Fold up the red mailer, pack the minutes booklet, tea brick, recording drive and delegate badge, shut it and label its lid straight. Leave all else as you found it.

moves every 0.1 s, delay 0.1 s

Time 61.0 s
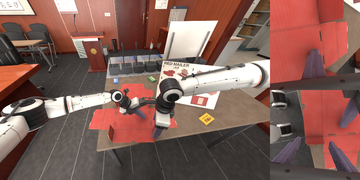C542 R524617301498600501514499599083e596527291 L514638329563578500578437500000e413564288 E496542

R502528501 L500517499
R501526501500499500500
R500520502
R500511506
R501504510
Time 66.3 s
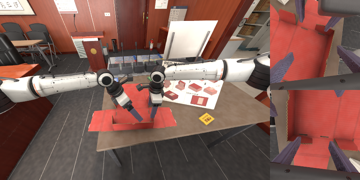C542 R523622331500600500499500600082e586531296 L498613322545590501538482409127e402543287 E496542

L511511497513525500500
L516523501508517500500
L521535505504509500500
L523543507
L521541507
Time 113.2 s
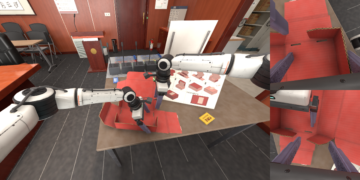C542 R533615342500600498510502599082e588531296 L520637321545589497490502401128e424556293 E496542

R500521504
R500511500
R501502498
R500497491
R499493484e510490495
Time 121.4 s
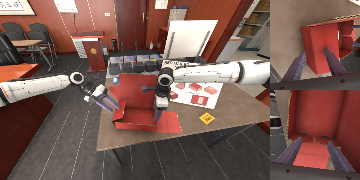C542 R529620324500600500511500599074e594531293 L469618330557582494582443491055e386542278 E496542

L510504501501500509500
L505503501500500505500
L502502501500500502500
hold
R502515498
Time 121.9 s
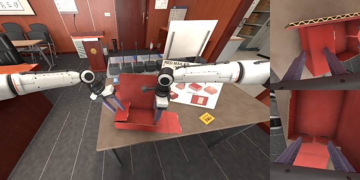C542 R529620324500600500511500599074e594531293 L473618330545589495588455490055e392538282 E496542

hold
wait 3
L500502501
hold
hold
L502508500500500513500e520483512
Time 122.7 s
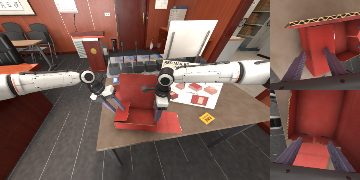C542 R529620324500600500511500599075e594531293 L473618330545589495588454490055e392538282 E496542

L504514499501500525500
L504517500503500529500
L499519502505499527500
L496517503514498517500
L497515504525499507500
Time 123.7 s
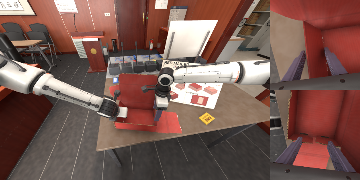C542 R529621324500600500511500599075e594531293 L473633330505587548599500489055e414523291 E496542

L500503505509499499500e493520500
hold
L500500503
hold
L498500502500500500460
L494499502500500500460e492502497
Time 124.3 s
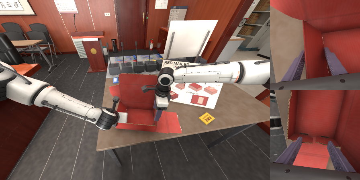C542 R529620324500600500511500599075e594531293 L474633331507581558599500489055e410533291 E496542

L491499502500500501460e489505496
L492498502e487506495
L493498503500499500465
hold
L497499502
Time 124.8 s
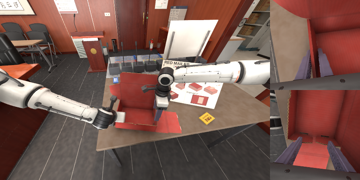C542 R529620324500600500510500599075e594531293 L472632331507581559599499489018e405534289 E496542

L498499502
hold
L501498502
hold
hold
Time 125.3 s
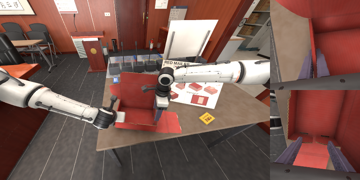C542 R529620324500600500511500599074e594531293 L470632332504581559599502490009e406534290 E496542

hold
L501501501499501497506
L502504501
L502506501
L502508501e492513497
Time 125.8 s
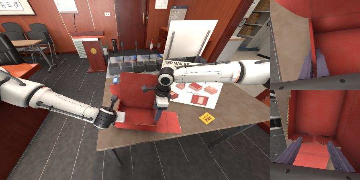C542 R529620324500600500511500599074e594531293 L470632332504581559599502490008e406534290 E496542

L502509501e491516497
L502510500e495513498
L502511500
L502513500
L502513499
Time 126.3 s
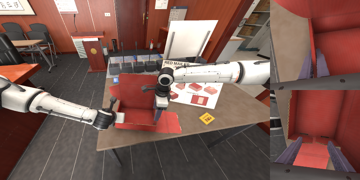C542 R529620324499600500511500599074e594531293 L470635332506580559599500489009e403540289 E496542

hold
hold
hold
R503503499498500500495 L502506499499500500504
R501491499498503500500 L502503499500500500500
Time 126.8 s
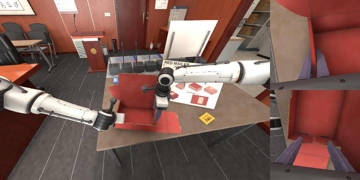C542 R529620324499600500511500599074e594531293 L470636333507580559599500489009e403541289 E496542

R488483503500513503500 L502502498502499500500
R475481507501523507500 L501501498504500499500
R466488509501531509495e489495505 L500502499504500499500
R462495510499536510500e488498506 L499503500503500500500
R461497510498537512495e488502506
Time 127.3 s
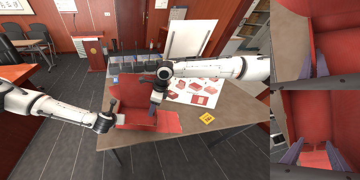C542 R519613326491600502542502591065e592528293 L471635332507578563599500489009e403542288 E496542

R461497510497537512500e490504505
R461496510495537513495e487504506
R460496510494536514500
R461497510493536514495
R461498510491535514500
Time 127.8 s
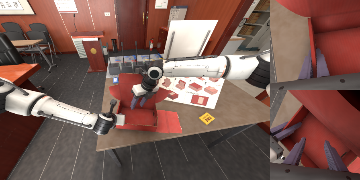C542 R498611331471595508588523541055e584530297 L471635332507577563599500489009e403542288 E496542

R459500510491530513495
R459503509493523510500e476506507
R464507506496513506495e472504507
R471509503499505502500
R484506502500501501495
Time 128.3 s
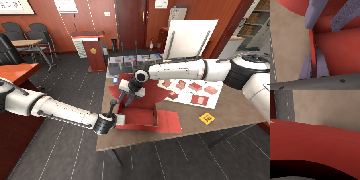C542 R476612336458590513590543491040e572534301 L471635332507577563599500489009e403542288 E496542

hold
R500500500500500500495
R500501500500500500500
R500501500500500500495
hold
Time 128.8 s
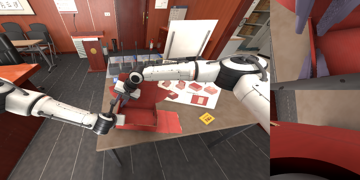C542 R471614337458590513589544490030e568535302 L471635332507577563599500489009e403542288 E496542

R500500500500500500495
hold
R500500500500500500495
hold
R500501501500500500495
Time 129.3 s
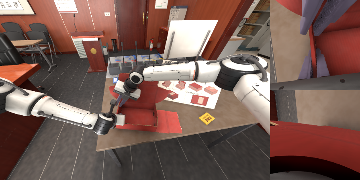C542 R472613337457590513589544490015e568535302 L471635332507577563599500489009e403542288 E496542

hold
R500500500500500500497
R500500500
R500501501500500500495
R501503502
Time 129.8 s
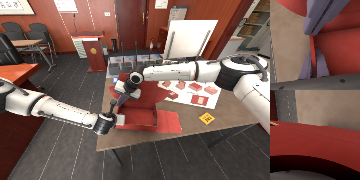C542 R472613337457590513589544490002e569535302 L471635332507577563599500489009e403542288 E496542

R501504502
R501504502500501500500
R501504501
R500502500
hold
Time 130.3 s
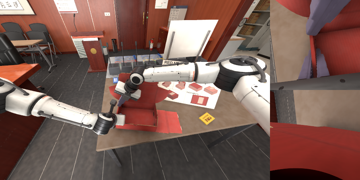C542 R472615337458590514589544490000e569537302 L471635332507577563599500489009e403542288 E496542

hold
R500504500 L499504500501500500508
R500508500
R500510501 L499506499
R501510501 L499507499
R502511499 L499507499
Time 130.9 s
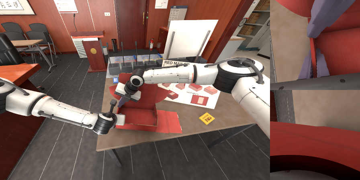C542 R472618338457589514589544490000e568538302 L471636332507577563599500489009e403543288 E496542

R502514499 L499506499
R503517499
R504519499
R504520499
hold
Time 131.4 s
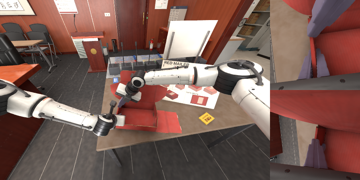C542 R472618338455588514588547490000e569540302 L471636333507576565599500489009e403544289 E496542

hold
hold
R504521499 L500503500498500500514
R504522499 L501500501498501500507
L501499502
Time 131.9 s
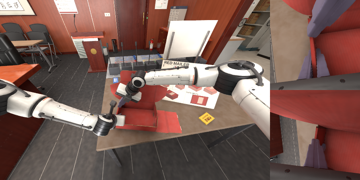C542 R472618338454588514588547490000e570540302 L471636333507576565599500489009e403544289 E496542

hold
hold
hold
hold
hold
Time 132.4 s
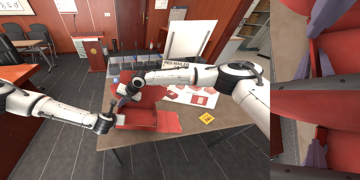C542 R472618338454588514588547490000e570540302 L471635333508577564599500488020e403543289 E496542

hold
hold
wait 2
L498501501
hold
hold
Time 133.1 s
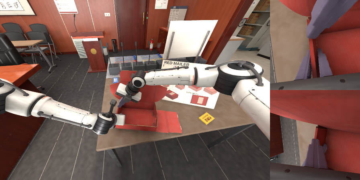C542 R472618338454588514587547490000e570540302 L471635333508577564599500488017e403543288 E496542

R505523499
R505524499
hold
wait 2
R505525499
R506526499
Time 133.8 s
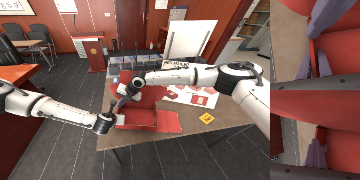C542 R472618338454588514587548490000e570540302 L471635333508577564599500488016e402543289 E496542

hold
hold
hold
R504518499 L499502502500500500483
R503509499e493496502
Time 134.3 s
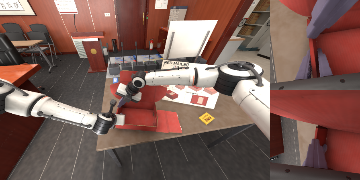C542 R472618338454588514587548490000e570540302 L471635333508577564599500488016e402543289 E496542

R501504499e492492501
R500500499e494495501 L498502501500499501500
R499499499
R499499500
hold
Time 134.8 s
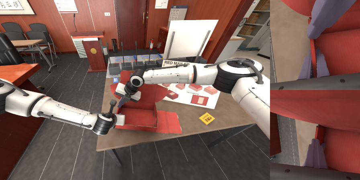C542 R472618337457589513589544489000e568538302 L471635332507577564599500489009e403543288 E496542

hold
hold
R501504500
R501508500
R502511500
R503514500
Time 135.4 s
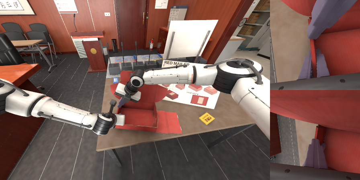C542 R472618338457589514589545490000e568538302 L471635333507577564599500489009e403543288 E496542

R504518500
R504521500
R505522500
hold
hold
